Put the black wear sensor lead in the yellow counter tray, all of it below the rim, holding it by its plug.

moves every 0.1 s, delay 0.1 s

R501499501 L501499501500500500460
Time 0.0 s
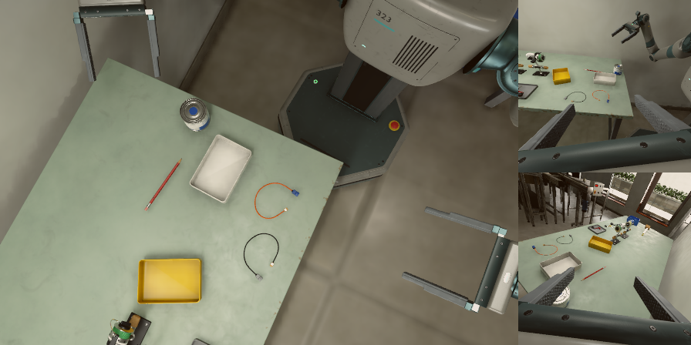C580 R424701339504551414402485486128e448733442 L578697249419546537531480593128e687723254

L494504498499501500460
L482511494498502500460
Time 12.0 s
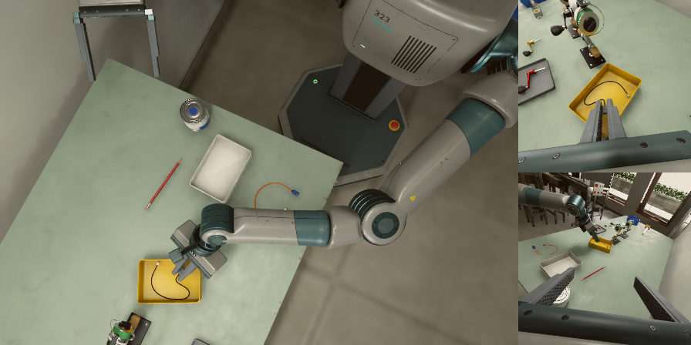C580 R424701339504551414402485486128e448733442 L447753227456578456429500571011e562707264

L501516493500499500500
L501510496
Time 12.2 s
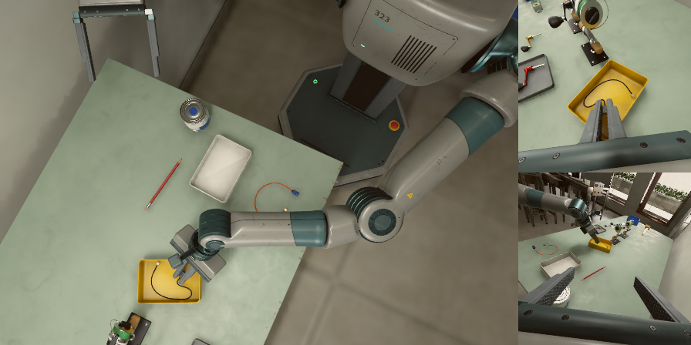C580 R424701339504551414402485486128e448733442 L447756226457579456429500570011e561707265

hold
hold
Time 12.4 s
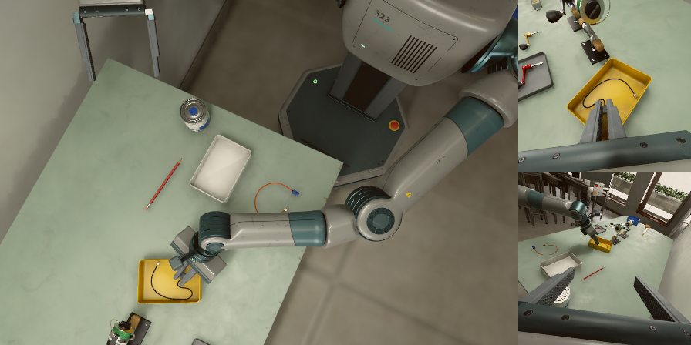C580 R424701339504551414402485486128e448733442 L447758225457579456428500570011e561708266

hold
hold
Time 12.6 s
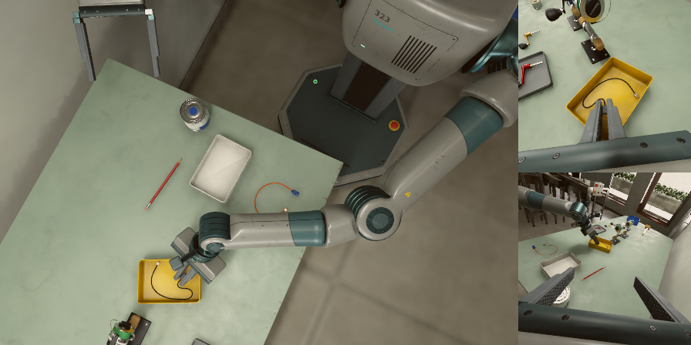C580 R424701339504551414402485486128e448733442 L447758225457579456428500570011e561708266

L502499501500500500510
hold
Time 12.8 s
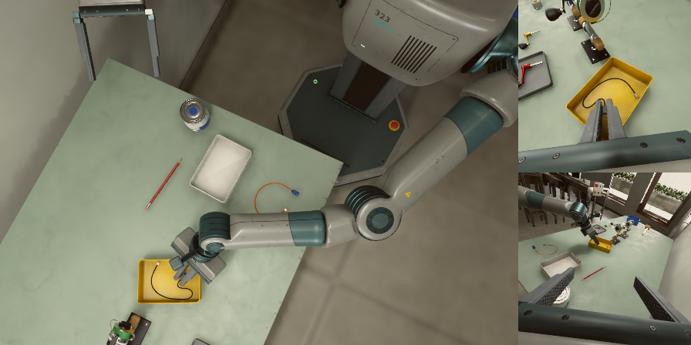C580 R424701339504551414402485486128e448733442 L447759225457579456428500570021e561708266

hold
hold
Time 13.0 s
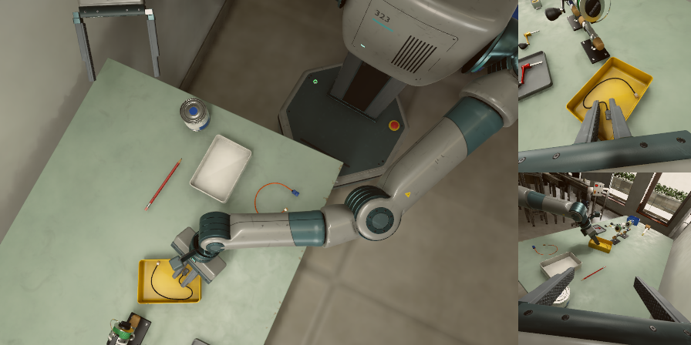C580 R424701339504551414402485486128e448733442 L447759225457579456428500570021e561708266

L502493501
L504484503
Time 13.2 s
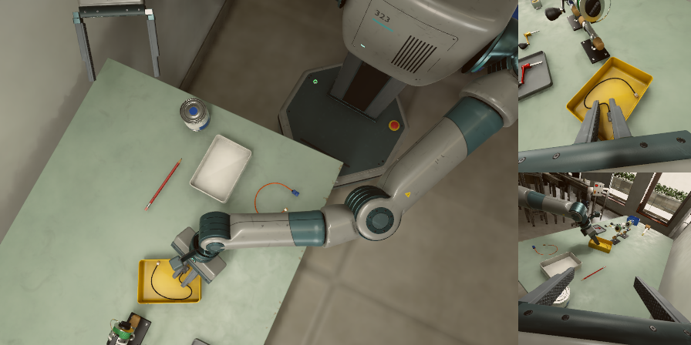C580 R424701339504551414402485486128e448733442 L447758225457579456428500570021e561708266

L507470506
L512458511
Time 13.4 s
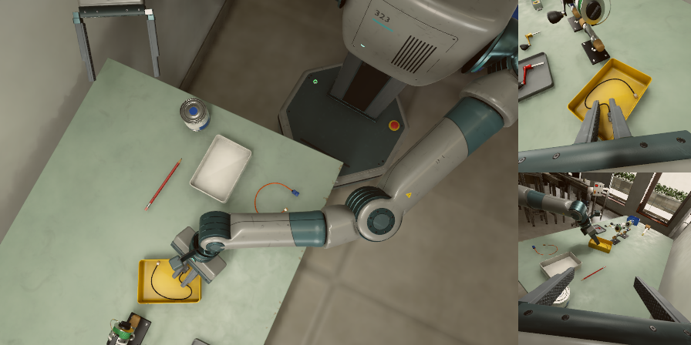C580 R424701339504551414402485486128e448733442 L448755225457579456428500570021e562707264

L516450515
L520447519
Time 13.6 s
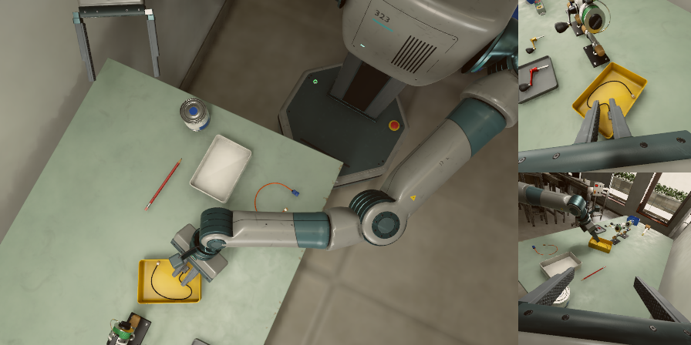C580 R424701339504551414402485486128e448733442 L450747227457578456428500570021e564704261

L521450520
L520456519
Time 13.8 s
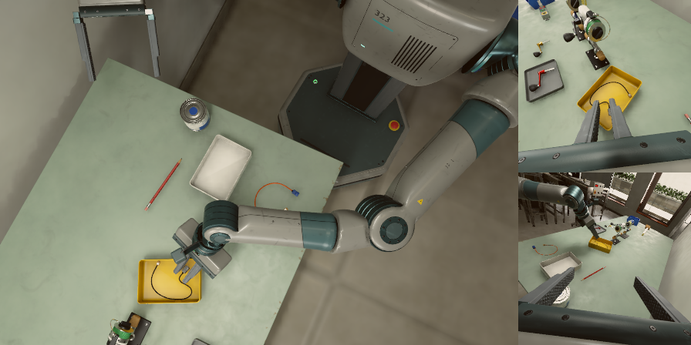C580 R424701339504551414402485486128e448733442 L453739231457578455428500570021e567701258

L516467516
hold
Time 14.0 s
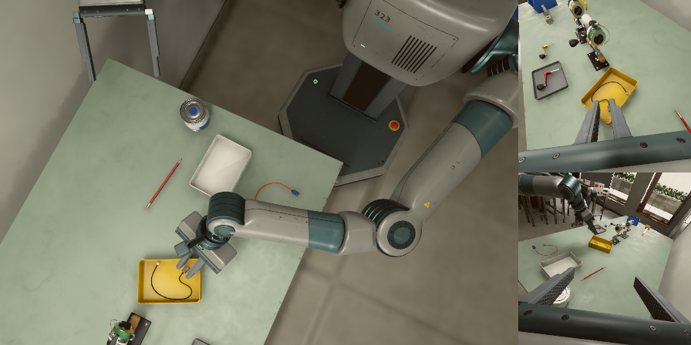C580 R424701339504551414402485486128e448733442 L456732234456578455428500570021e568699257

L506491505
hold
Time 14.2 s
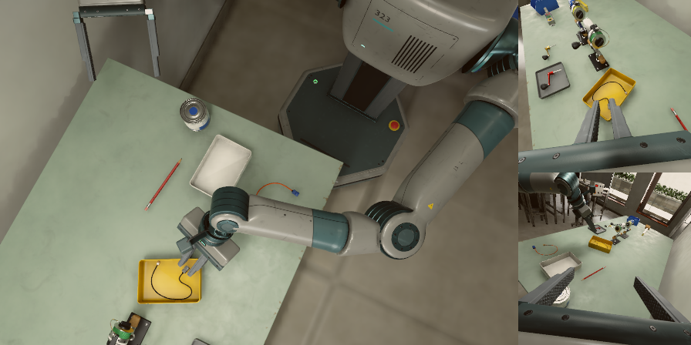C580 R424701339504551414402485486128e448733442 L457731234457578456428500570021e569698256

hold
hold
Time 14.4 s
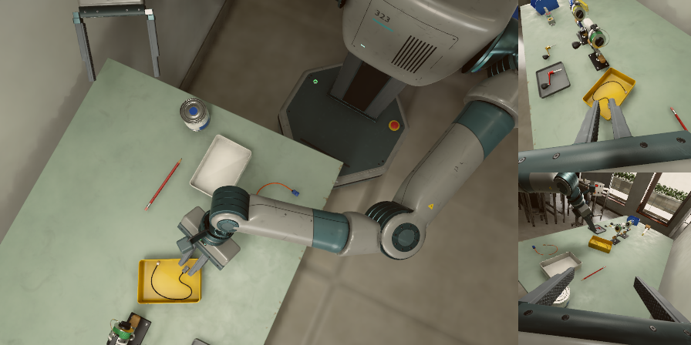C580 R424701339504551414402485486128e448733442 L457731234457579456428500570021e569698256

hold
hold
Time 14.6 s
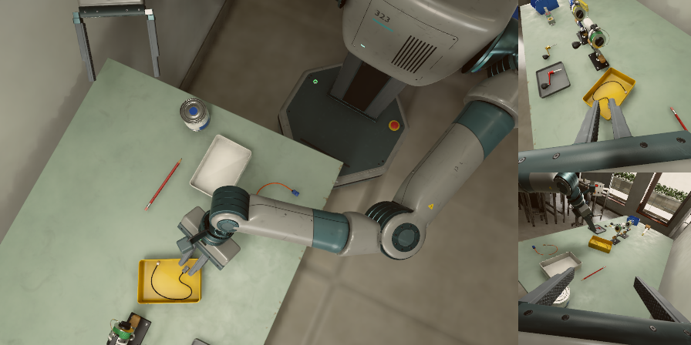C580 R424701339504551414402485486128e448733442 L457731234457579456428500570021e569698256

hold
hold
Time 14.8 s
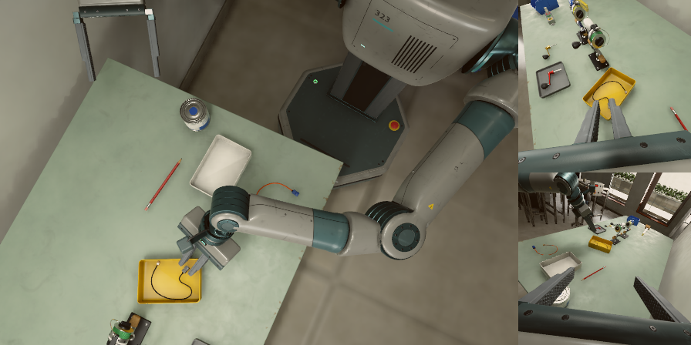C580 R424701339504551414402485486128e448733442 L457731234457579456428500570021e569698256

hold
hold
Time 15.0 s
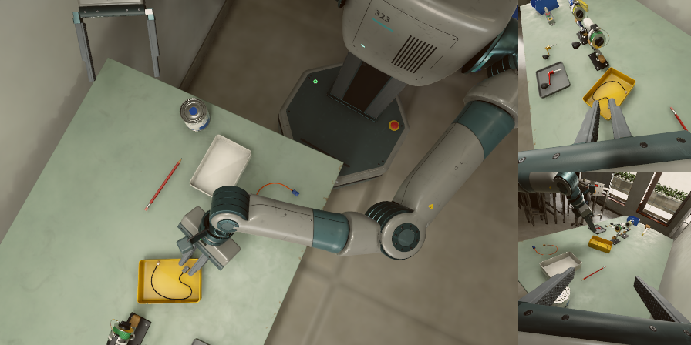C580 R424701339504551414402485486128e448733442 L457731234457579456428500570021e569698256

done
